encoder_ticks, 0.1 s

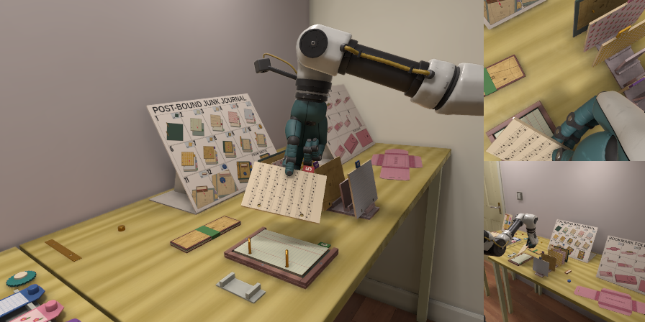R joints 32 3 79 9 -102 88, 553 -208 917, 8 68 -73, 14 -73 -67, 0, tips 15 41 124, 24 52 126, 6 54 125, -10 42 56, -22 42 51. Torso joints 425. Base. Camera 437 377 1092, 33 -91 -25, -94 -32 -5
2412,2079,2950,2147,884,3049,0,15,41,124,24,52,126,6,54,125,-10,42,56,-22,42,51,425,0,0,2048

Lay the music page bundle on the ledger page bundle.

2390,2097,2953,2216,890,3157,0,22,83,97,17,29,113,5,34,112,-11,42,56,-22,42,51,425,0,0,2048
